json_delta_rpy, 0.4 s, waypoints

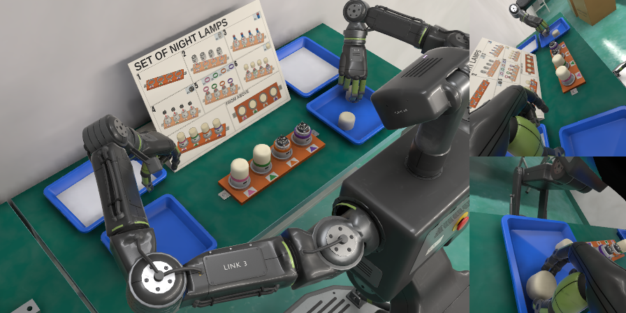R 426 -349 30, 0 0 -100, -71 70 0, 40, tips 15 17 125, 23 72 126, 6 71 125, -10 40 66, -22 39 60. L 431 312 171, -2 0 -100, -17 98 0, 40, tips 15 -9 124, 15 -84 125, 7 -43 74, -10 -40 66, -22 -39 59. Base. Camera -256 712 1106, 50 -44 -75, -66 -75 0

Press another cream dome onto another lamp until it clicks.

{"right": {"position": {"x": 0.3, "y": 0.3, "z": 16.4}, "grip": 0.22, "thumb": {"thumb_x": 3.1, "thumb_y": 32.8, "thumb_z": -9.1}, "index": {"index_x": -1.4, "index_y": -14.9, "index_z": -4.1}, "middle": {"middle_x": -0.5, "middle_y": -14.7, "middle_z": -5.2}, "ring": {"ring_x": 0.0, "ring_y": 0.0, "ring_z": -3.0}, "little": {"little_x": 1.0, "little_y": 0.0, "little_z": -3.0}}, "left": {"position": {"x": 0.0, "y": -0.1, "z": 0.0}, "thumb": {"thumb_x": 0.0, "thumb_y": 0.4, "thumb_z": 0.0}, "index": {"index_x": 0.1, "index_y": -0.2, "index_z": -0.1}, "middle": {"middle_x": 0.0, "middle_y": 0.0, "middle_z": 0.1}, "little": {"little_x": 0.3, "little_y": 0.0, "little_z": -0.2}}}
